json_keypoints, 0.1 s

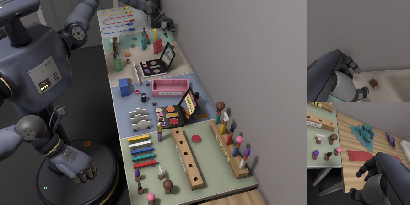R 530 -239 1040, 0 0 -100, 99 17 0, 16, tips 15 25 124, 15 69 126, 7 44 74, -10 40 66, -22 40 59. L 259 812 917, 23 -6 -97, -38 -93 -3, 21, tips 16 -22 125, 15 -72 126, 6 -43 74, -10 -40 66, -22 -40 59. Base. Camera 936 -458 1735, -39 60 -70, 86 51 -4
{"right": {"points": [529.9, -239.9, 1159.6, 512.1, -242.5, 1039.6, 547.7, -236.4, 1039.6], "thumb": [14.9, 25.1, 124.3], "index": [15.1, 68.6, 125.7], "middle": [6.6, 43.9, 74.0], "ring": [-9.7, 40.0, 65.7], "little": [-21.6, 39.5, 59.4]}, "left": {"points": [231.2, 820.2, 1033.6, 251.3, 793.3, 916.5, 266.9, 831.6, 917.7], "thumb": [15.5, -21.5, 124.5], "index": [15.4, -72.2, 125.5], "middle": [6.3, -43.5, 74.3], "ring": [-9.9, -39.9, 65.7], "little": [-21.8, -39.6, 59.3]}, "base": [0.0, 0.0, 0.000]}

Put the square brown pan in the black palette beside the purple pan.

{"right": {"points": [530.0, -240.3, 1159.5, 512.0, -242.9, 1039.5, 547.8, -236.8, 1039.5], "thumb": [15.0, 25.2, 124.3], "index": [15.1, 67.6, 125.6], "middle": [6.5, 44.0, 74.2], "ring": [-9.7, 39.9, 65.7], "little": [-21.4, 39.5, 59.4]}, "left": {"points": [234.6, 819.5, 1014.2, 258.2, 795.6, 897.2, 269.7, 835.2, 898.7], "thumb": [15.7, -21.4, 124.6], "index": [15.3, -72.0, 125.5], "middle": [6.1, -43.6, 74.2], "ring": [-9.9, -39.8, 65.7], "little": [-21.7, -39.6, 59.4]}}
